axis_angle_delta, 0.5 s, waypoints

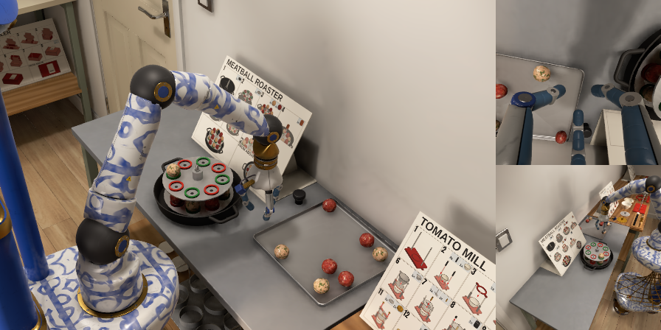R 509 28 113, -2 2 -100, 34 94 1, 45, tips 0 -31 147, 27 15 146, -26 15 146. Base. Camera -262 -990 1235, 46 65 -61, 82 -58 0

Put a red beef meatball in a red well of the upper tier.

position: 6.6 -18.8 -4.3; rotation: -0.03 -0.02 -1.00 12.5; index: 0.0 0.0 0.0; middle: 0.0 0.0 0.0
